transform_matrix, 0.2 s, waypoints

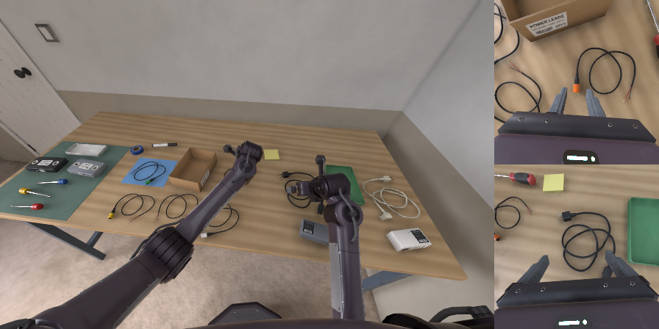R 519 -257 98, 55 0 -83, 0 -100 0, 110. L 611 -3 63, 22 23 -95, 71 -70 0, 36. Camera 135 -7 656, 69 -5 -72, -7 -100 0
right matrix: 0.833 0.003 0.553 0.519 0.003 -1.000 0.002 -0.257 0.553 0.000 -0.833 0.098; gripper: 0.110
left matrix: 0.663 0.715 0.223 0.611 0.677 -0.699 0.230 -0.003 0.320 -0.002 -0.947 0.063; gripper: 0.036

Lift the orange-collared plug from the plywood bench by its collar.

right matrix: 0.833 0.003 0.553 0.519 0.004 -1.000 0.000 -0.257 0.553 0.002 -0.833 0.098
left matrix: 0.656 0.718 0.231 0.612 0.679 -0.696 0.233 -0.001 0.329 0.004 -0.944 0.040
